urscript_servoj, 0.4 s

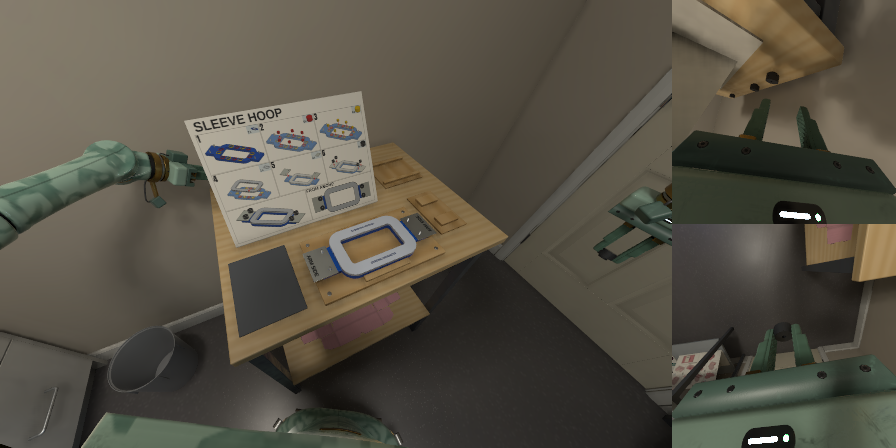R joints 108 76 -103 86 -120 103 33, 469 -521 100, 1 1 -100, 84 55 1, 22. L joints 78 61 -77 66 134 -42 140, 672 416 81, 69 -43 -58, 53 85 -1, 38. Torso joints 289. Base. Head 5 48. Camera 164 7 472, 66 6 -75, 9 -100 0
servoj([1.8908, 1.3336, -1.7963, 1.4952, -2.0887, 1.8053, 0.5801]) # right
rq_move(203) # right
servoj([1.3533, 1.0602, -1.3506, 1.1499, 2.3384, -0.7271, 2.4420]) # left
rq_move(166) # left
set_torso([0.289])
set_base([0.000, 0.000, 0.0000])
set_head([0.0885, 0.8455])

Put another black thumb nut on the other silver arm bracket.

servoj([1.8918, 1.3348, -1.7960, 1.4969, -2.0894, 1.8065, 0.5801]) # right
rq_move(223) # right
servoj([1.3076, 0.8599, -1.2763, 0.9233, 2.4128, -0.8275, 2.2778]) # left
set_base([0.000, 0.000, -0.0003])
set_head([0.0861, 0.8455])
